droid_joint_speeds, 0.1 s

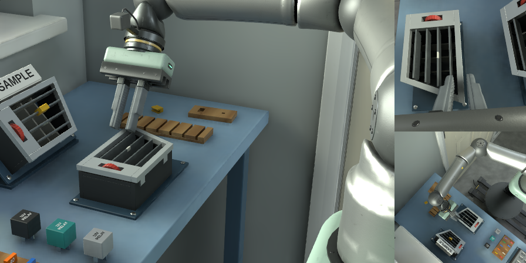R joints 79 87 87 85 129 -85 -87, 507 -236 74, -1 59 -81, 100 1 -1, 18. Torso joints 503. Base. Camera 40 609 487, 34 -85 -41, -93 -38 2

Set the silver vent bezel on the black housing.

[0.00, -0.01, 0.01, 0.00, 0.01, -0.01, 0.00, 0.79, 0.000, 0.000, 0.000, 0.00]
